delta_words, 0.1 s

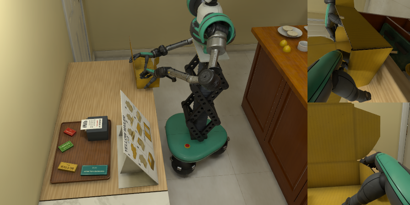R -109 1206 1766, -49 59 -64, -85 -47 22, 96, tips 21 -14 123, 21 102 125, 4 106 126, -13 107 122, -28 105 102. L -53 1205 1555, -66 74 -13, 16 -3 -99, 75, tips 15 -5 126, 20 -94 126, 4 -95 125, -12 -92 122, -27 -93 108. Base. Camera 2126, 0 66 75, 100 0 0

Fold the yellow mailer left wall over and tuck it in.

R right 1 down 15 near 3 tipaway 2 tipleft 1 close 1t480493495i502504499m500499500r500500500l500500500 L left 5 down 2 tipaway 1 close 1t500500500i500503500m500500500r500500500l500500500 B500500500
